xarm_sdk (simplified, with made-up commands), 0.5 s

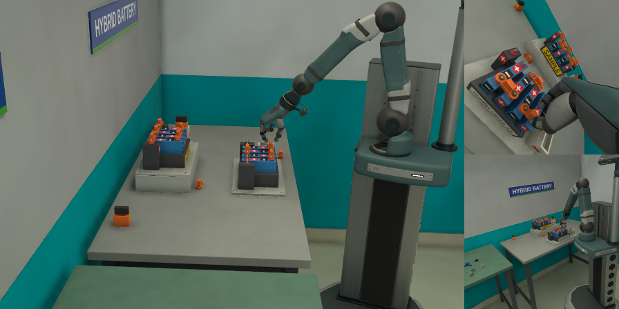R 90 -418 146, -24 -2 -97, 39 -92 -7, 10, tips 15 28 124, 16 64 125, 6 43 66. Base. Camera 1938 162 798, -87 -34 -35, -38 93 3
arm.set_servo_cartesian([89.7, -418.1, 146.4, -175.8, 13.3, 23.7])
arm.set_gripper_position(92)
arm.move_thumb(14.7, 28.2, 124.0)
arm.move_index(15.6, 64.2, 125.1)
arm.move_middle(6.3, 43.1, 65.6)
base.move(0.0, 0.0, 0.0)

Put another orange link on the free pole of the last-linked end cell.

arm.set_servo_cartesian([183.9, -368.3, 167.6, -165.7, 14.3, 50.1])
arm.set_gripper_position(108)
arm.move_thumb(14.8, 27.6, 123.9)
arm.move_index(14.6, 66.0, 125.4)
arm.move_middle(6.4, 43.1, 71.1)
